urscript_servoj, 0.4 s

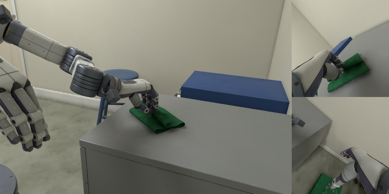R joints 86 37 -75 107 -124 89 -114, 585 -114 747, 0 0 -100, 100 0 0, 96, tips 15 -12 123, 21 106 124, 4 106 125, -13 107 122, -28 104 102. L joints 57 28 -64 87 -7 -105 89, 675 275 635, 30 40 -87, -53 -69 -50, 0, tips 16 -44 122, 21 -57 125, 5 -55 124, -12 -52 122, -28 -54 109. Torso joints 385. Camera 910 -352 942, -35 86 -37, 92 38 2
servoj([1.4930, 0.6459, -1.3014, 1.8680, -2.1649, 1.5496, -1.9925]) # right
rq_move(0) # right
set_thumb([0.015, -0.012, 0.123]) # right
set_index([0.021, 0.106, 0.124]) # right
set_middle([0.004, 0.106, 0.125]) # right
set_ring([-0.013, 0.107, 0.122]) # right
set_little([-0.028, 0.104, 0.102]) # right
servoj([1.0009, 0.4944, -1.1206, 1.5201, -0.1148, -1.8267, 1.5525]) # left
rq_move(255) # left
set_thumb([0.016, -0.044, 0.122]) # left
set_index([0.021, -0.057, 0.125]) # left
set_middle([0.005, -0.055, 0.124]) # left
set_ring([-0.012, -0.052, 0.122]) # left
set_little([-0.028, -0.054, 0.109]) # left
set_torso([0.385])

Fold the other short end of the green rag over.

servoj([0.9984, 0.4795, -1.1246, 1.5309, -0.1253, -1.8531, 1.5548]) # left
rq_move(209) # left
set_thumb([0.015, -0.028, 0.123]) # left
set_index([0.021, -0.067, 0.125]) # left
set_middle([0.004, -0.068, 0.125]) # left
set_ring([-0.012, -0.069, 0.122]) # left
set_little([-0.029, -0.068, 0.110]) # left
